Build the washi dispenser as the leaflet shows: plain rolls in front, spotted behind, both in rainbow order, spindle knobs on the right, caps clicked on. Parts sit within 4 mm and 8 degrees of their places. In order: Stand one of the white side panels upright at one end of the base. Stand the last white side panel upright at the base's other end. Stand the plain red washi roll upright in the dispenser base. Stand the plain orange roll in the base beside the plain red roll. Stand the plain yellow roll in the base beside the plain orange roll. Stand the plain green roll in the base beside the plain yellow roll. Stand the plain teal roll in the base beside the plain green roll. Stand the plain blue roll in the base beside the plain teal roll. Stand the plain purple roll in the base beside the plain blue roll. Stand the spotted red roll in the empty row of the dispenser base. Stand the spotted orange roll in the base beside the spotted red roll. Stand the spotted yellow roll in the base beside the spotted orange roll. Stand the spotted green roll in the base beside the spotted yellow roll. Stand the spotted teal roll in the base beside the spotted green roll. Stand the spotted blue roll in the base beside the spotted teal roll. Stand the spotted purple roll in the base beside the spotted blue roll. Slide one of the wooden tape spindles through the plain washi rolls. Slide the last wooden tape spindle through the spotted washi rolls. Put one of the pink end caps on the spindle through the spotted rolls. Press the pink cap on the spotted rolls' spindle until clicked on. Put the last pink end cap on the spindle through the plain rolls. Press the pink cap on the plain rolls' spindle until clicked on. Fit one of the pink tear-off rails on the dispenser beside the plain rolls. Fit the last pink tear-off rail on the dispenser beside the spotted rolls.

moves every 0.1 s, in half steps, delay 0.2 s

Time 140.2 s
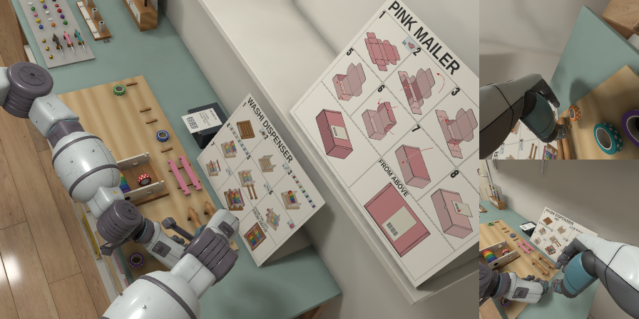C552 R522774400475595520563500578026t521535653i530581655m506581655e450725278 L518831420550569552428500569028t522476653i522408654m509446593e401770497

L500504500502502499500
hold
L500500500500500500500
L500500500
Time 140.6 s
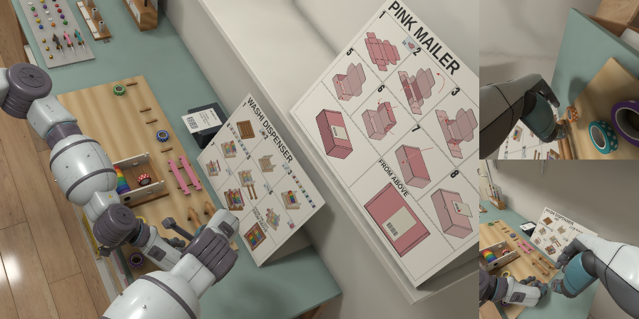C552 R523774400475595520563500578026t521535653i530581655m506581655e450725278 L518833420556565552432500573028t522476653i522408654m509446593e400772498

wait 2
L501508502
L501518502
L501528502
L502532499499500498500e495516491
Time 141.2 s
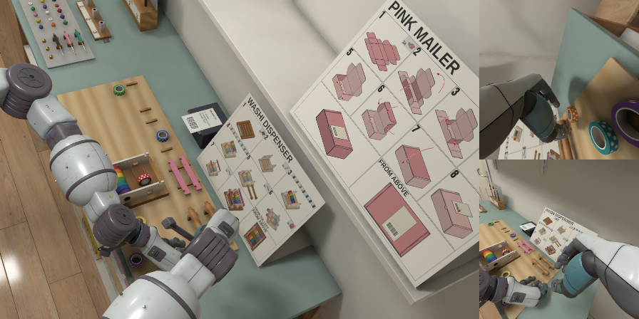C552 R522774400475595520563500578026t521535653i530581655m506581655e450725278 L518833420556565552432500573028t522476653i522408654m509446593e400772498

L500530500e496514493
L500520500
hold
L500502500
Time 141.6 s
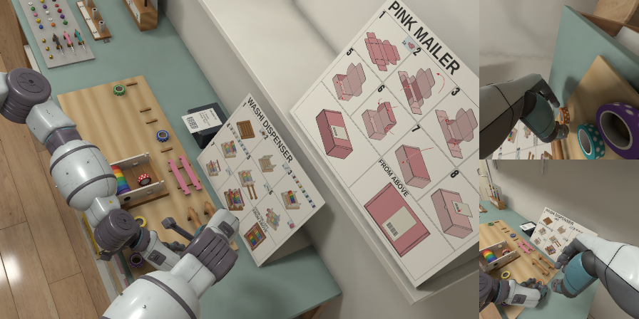C552 R523774400475595520563500578026t521535653i530581655m506581655e450725278 L518839420556565552432501573028t522476653i522408654m509446593e399775496

hold
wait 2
Lt500497500i500502500
Lt500495500i501504500
hold
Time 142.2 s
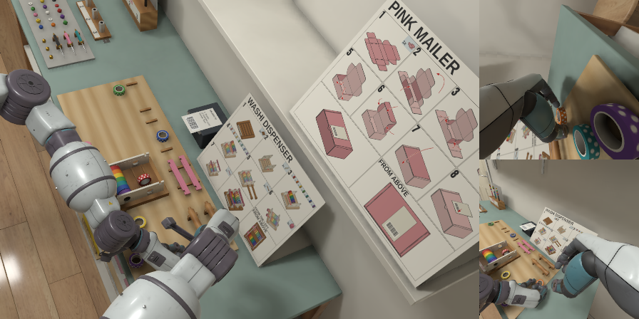C552 R522774400475595520563500578026t521535653i530581655m506581655e450725278 L518840420556565552432501573028t522476653i522408654m509446593e398776496

Lt499496500i500504500
Lt500497500i500504500
Lt500497500
Lt500499500i500501500
Lt501494499i501506499m500500497
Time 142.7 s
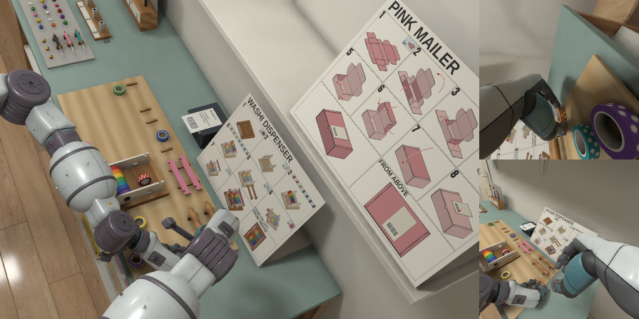C552 R522774400475595520563500578026t521535653i530581655m506581655e450725278 L518840420556565552432501573021t521470653i522413655m509446593e398776496

Lt501488498i502511498m500501496
Lt501487497i502512497
L500496500t501486497i502513497m500500496
L500490500i501513497m500500496
L501474502497496504500m500500496
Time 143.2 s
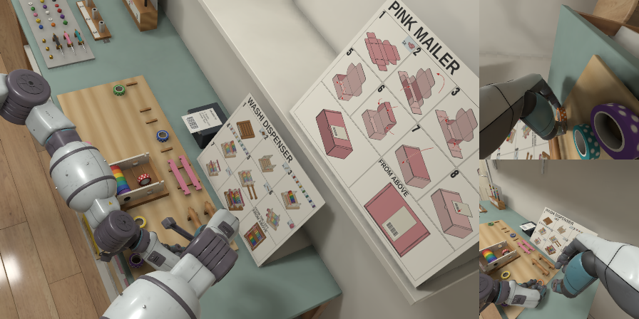C552 R522774400475595520563500578026t521535653i530581655m506581655e450725278 L518840420556565552432501573018t522469653i523414654m509447589e398776496

L500454504491488509500m500500496
L496436514481478515500e513466511
L491432525471468523500m500500496
L485432543465462528500
